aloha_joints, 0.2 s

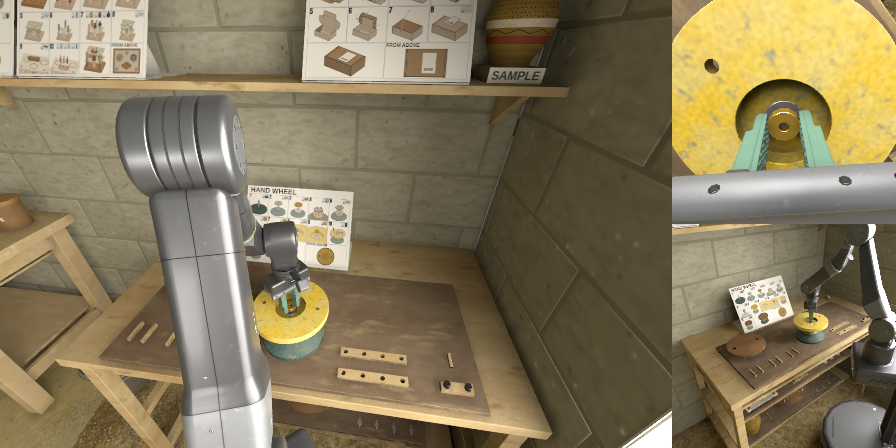R joints 21 32 102 0 46 149, 418 -211 132, 0 0 -100, -16 99 0, 26. Torso joints 468. Base. Camera -93 -47 730, 72 -44 -54, -52 -85 0
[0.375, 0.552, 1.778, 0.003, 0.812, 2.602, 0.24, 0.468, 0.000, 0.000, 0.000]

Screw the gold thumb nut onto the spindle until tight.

[0.376, 0.554, 1.776, 0.003, 0.812, 2.871, 0.33, 0.468, 0.000, 0.000, 0.000]
